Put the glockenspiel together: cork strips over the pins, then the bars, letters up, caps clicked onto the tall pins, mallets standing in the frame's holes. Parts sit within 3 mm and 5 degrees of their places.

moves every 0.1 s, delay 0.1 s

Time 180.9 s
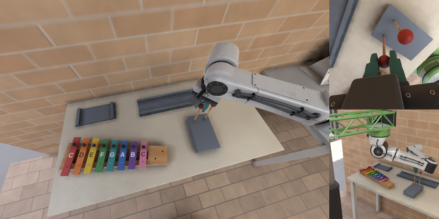C559 R538614321500600500583500444022e607557269

R500482500
R500470500
R500462499e504478505
R495463495
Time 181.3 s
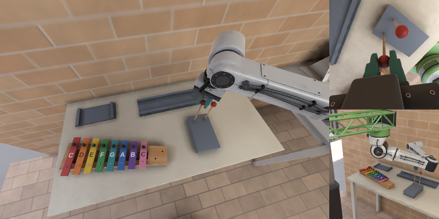C559 R538602321500600500583500444022e608551271

R487470487e499482507
R476483478e496479510
R468496470e491485512
R464505466e488499511
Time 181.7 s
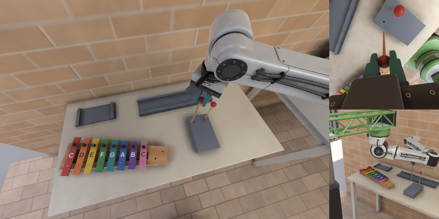C559 R529594312501600500583500444022e606543275

R463507464e482508512
R462507464e479510513
R462507465e474510515
R462507465e473511515
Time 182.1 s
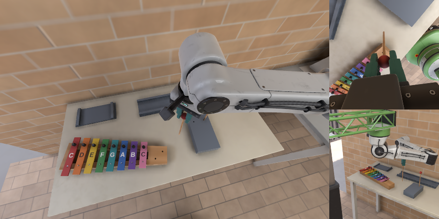C559 R513598297501600500583500444022e597547281

R462507464e470511515
R463506464e466510515
R463506465e464511514
R468506470e466508512
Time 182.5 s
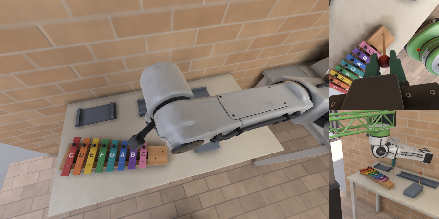C559 R497601281500600500583500444022e582551287

R477504478
R486502486
hold
hold
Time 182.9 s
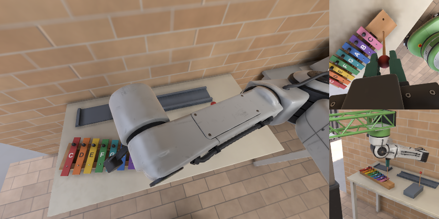C559 R490602275500600500583500444022e574553290

R500500500
hold
R500501500
R499503501
R499505501
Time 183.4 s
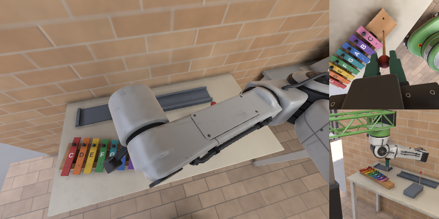C559 R490602275500600500583500444022e574553290

R499506500
R500506500
R500505500
R500503500
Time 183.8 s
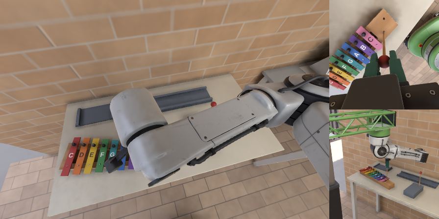C559 R490605275500600500583499444022e574555289

hold
R500500500
hold
hold
R500508500
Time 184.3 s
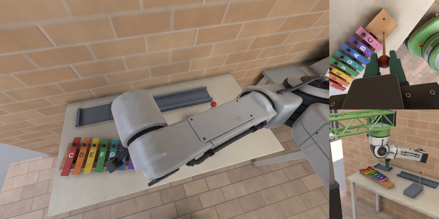C559 R490605275500600500583500444022e574555289

R500516499
R501518499
R501515499
R500509500
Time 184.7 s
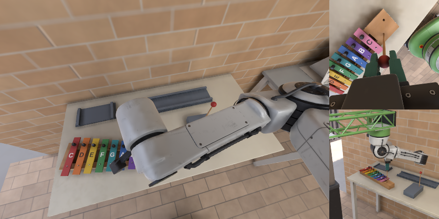C559 R490612275500600500583500444022e575559287

hold
R500500500
hold
R500500500500500500514
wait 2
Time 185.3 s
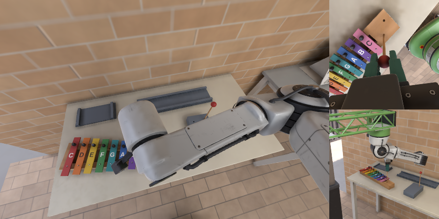C559 R490613275500600500583500444022e575560287

hold
hold
hold
R500497499
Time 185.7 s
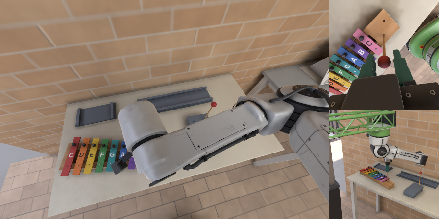C559 R490613275500600500583500444036e574560287

R500487499
R501475501e501485506
R506469505500500500503e506479506
R513470510
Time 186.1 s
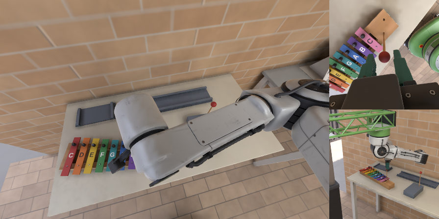C559 R491604276500600500583500444036e575554289

R526482520
R537495528
R542501532
R543502533
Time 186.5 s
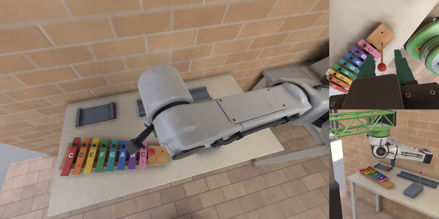C559 R505600286500600500583500444039e590551284

R543502533e538492479
R543502533e533491480
R543502533e530493480
R543502533e526494481
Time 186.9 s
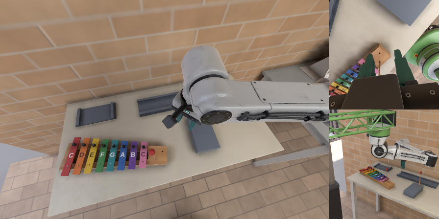C559 R523601301500600500583500444039e605548275

R542501533e523494482
R542502533e519494484
R542502532e516495486
R540502531e512495489
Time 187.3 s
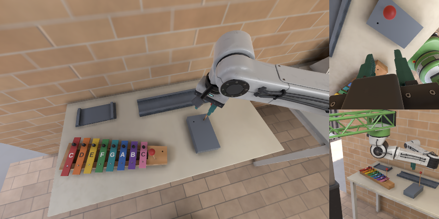C559 R541602315500600500583500444039e613545268

R532501525
R522500517
R511500508
hold
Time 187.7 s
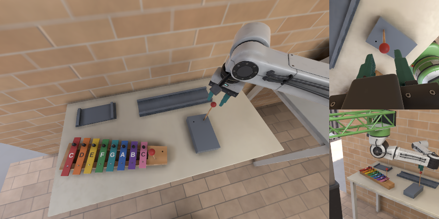C559 R552603323500600500583500444039e616545266

hold
R500500500
R500501500
R500508500
R500515500
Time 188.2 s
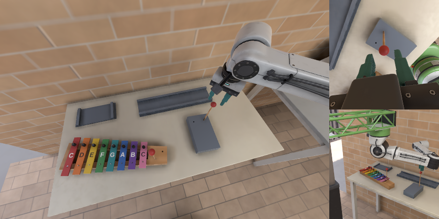C559 R552604323500600500583500444039e615545266

R500518500
R500517500
R499515499
R499513499e500506498
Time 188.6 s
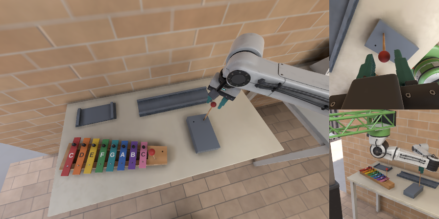C559 R552611323500600500583500444039e615550265

R500508499e500503499
Re501500499
hold
R500500500500500500461
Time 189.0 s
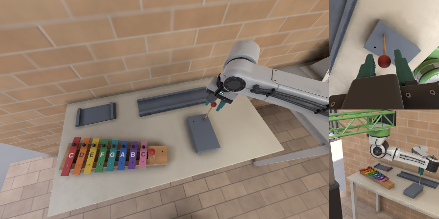C559 R552614323500600500583500444039e615550265

hold
hold
hold
hold
hold
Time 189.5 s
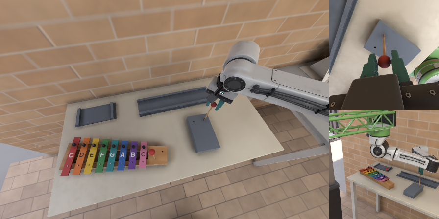C559 R552614323500600500583500444023e614550265

hold
hold
R500497500
R500487500
R500475500
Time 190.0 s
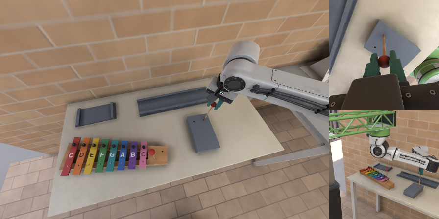C559 R552613323500600500583500444022e615550265

R500465500e504480503
R498461499e503477504
R490467492e500482505
R479477484e497489506
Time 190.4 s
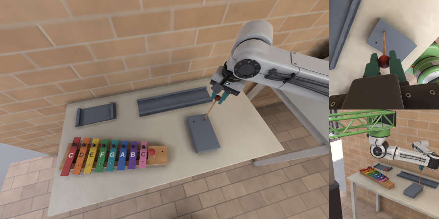C559 R551598323500600500583500444022e616541267

R468491476e492498509
R461501471e487505512
R459507469e485509513
R458507469e482509515
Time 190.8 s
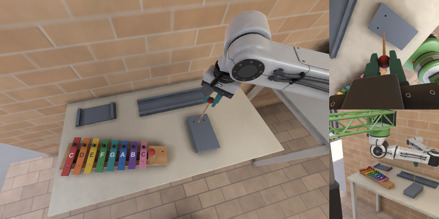C559 R539595314500600500583500444022e613541270

R458507469e480509516
R458507469e475509518
R458507468e474510518
R458506469
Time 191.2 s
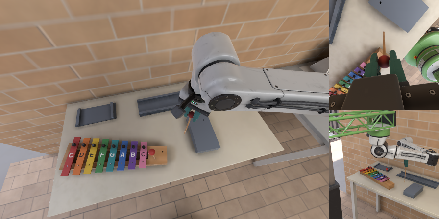C559 R519599299501600500583500444022e600546279

R459506469
R461506470
R469505477
R479503484
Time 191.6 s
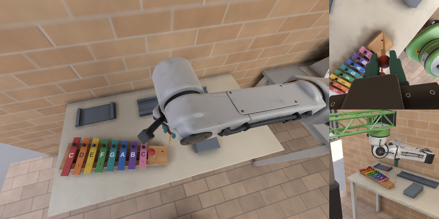C559 R502601286501600500583500444022e586550286

R489502491
hold
hold
hold
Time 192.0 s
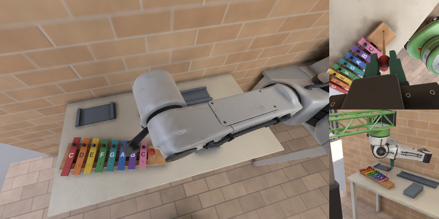C559 R498602283500600500583500444022e583551287

hold
hold
hold
R501499500
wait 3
R496502498
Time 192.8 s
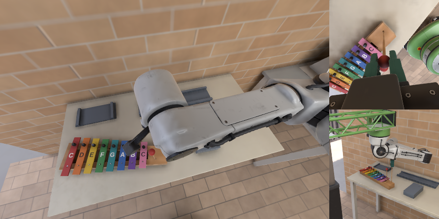C559 R498602283500600500583500444022e584551287

R493505496
R495506496
R498505498e499501500
R500505499e501500500
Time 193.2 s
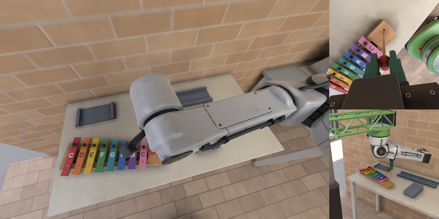C559 R496604282500600500583500444022e582552287

R500505500
R500505500
hold
hold
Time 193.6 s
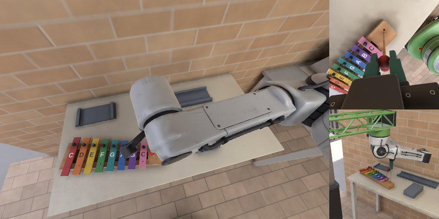C559 R496604282500600500583500444022e581552287

R501499499
R501495499
R500494500
R500496500
hold
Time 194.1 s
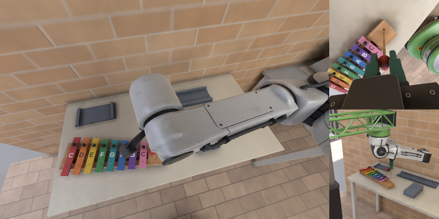C559 R496603282500600500583500444022e582551288

hold
R501499501500493500500
R502499501500485500500
R502499501500482500500
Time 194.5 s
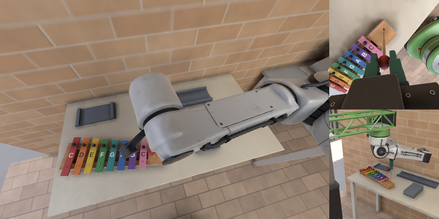C559 R496602282500600500587500450022e582550288

R502498501500482500500
R502498502500483500500e503492501
R502499501500483500500
R502499501500486500500
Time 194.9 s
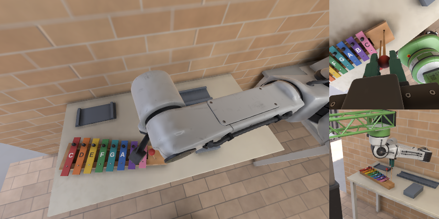C559 R497602283500600500597500474022e583548288

R502499501500490500500
R501499500500495500500
hold
R500500500
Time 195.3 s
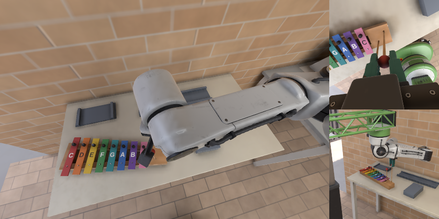C559 R498602283500600500599500487022e584547288

hold
hold
R499502500
R499505501
R499506501
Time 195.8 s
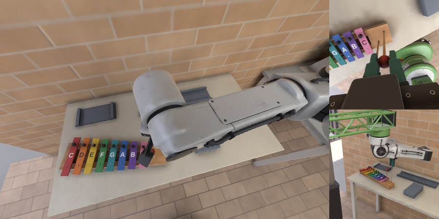C559 R498603283500600500599500487022e583548288

R500505500
R500505500
R500505500
hold
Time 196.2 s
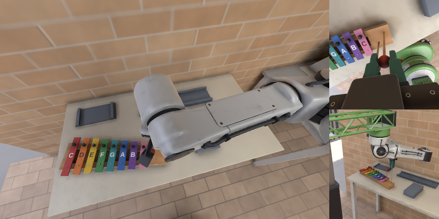C559 R498605283500600500599500487022e583549287

hold
hold
R500508500
R501516499
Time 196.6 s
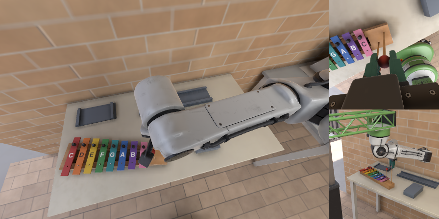C559 R498607283500600500599500487022e583550287

R501518499e502508497
R501515499e502504498
R500509500e500503499
R500503500
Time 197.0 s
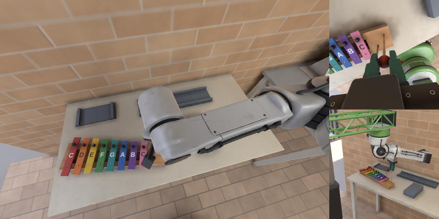C559 R498613283500600500599500487022e584553286

hold
hold
R500500500500500500514
hold
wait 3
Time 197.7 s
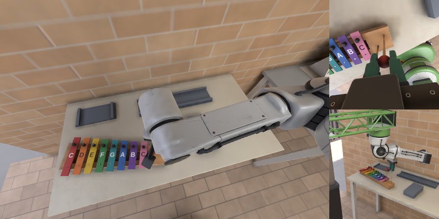C559 R498613283500600500599500487025e584553286

hold
R500498499
R500489499
R500479500500500500540
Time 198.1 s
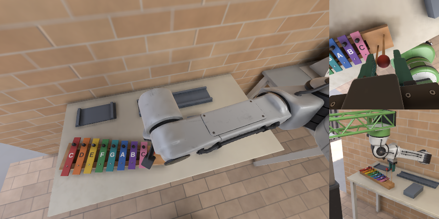C559 R498613283500600500599500487036e584552286

R500469500500500500540
R500462500500500500540
R500458500500500500540e499473507
R500458500e499470507
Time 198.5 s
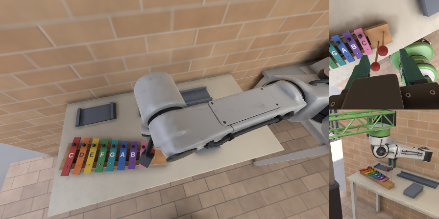C559 R498601283500600500599500487062e584547288

R500466500e498477505
R500478500
R500489500
hold
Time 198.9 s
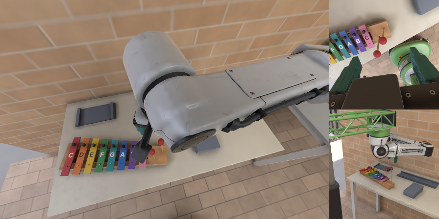C559 R498586283500600500599500487093e583536290

hold
hold
hold
hold
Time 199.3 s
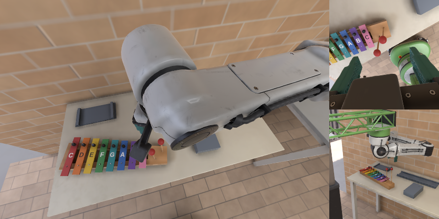C559 R498585283500600500599500487093e583536290

hold
hold
hold
hold
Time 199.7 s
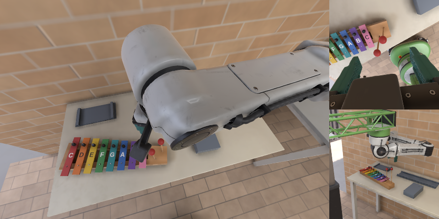C559 R498586283500600500599500486093e583536290

done
